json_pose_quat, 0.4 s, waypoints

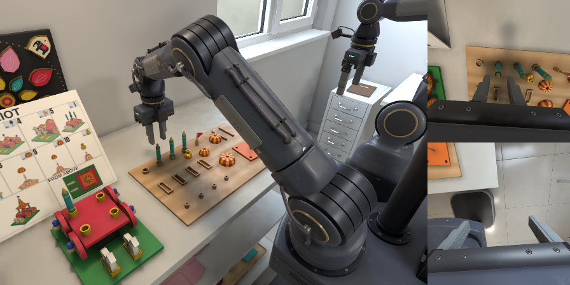R 251 -320 263, 0 0 -100, 0 -100 0, 110. L 603 191 119, 0 0 -100, 0 -100 0, 32. Base. Camera -23 580 600, 57 -59 -57, -71 -71 3
{"right": {"position": [0.251, -0.320, 0.263], "rotation": [0.000, -1.000, 0.000, -0.002], "gripper": 0.110}, "left": {"position": [0.603, 0.191, 0.119], "rotation": [0.002, -1.000, 0.001, 0.000], "gripper": 0.032}, "base": [0.000, 0.000, 0.000]}

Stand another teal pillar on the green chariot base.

{"right": {"position": [0.251, -0.319, 0.263]}, "left": {"position": [0.604, 0.192, 0.060], "rotation": [0.000, -1.000, -0.003, -0.003]}}
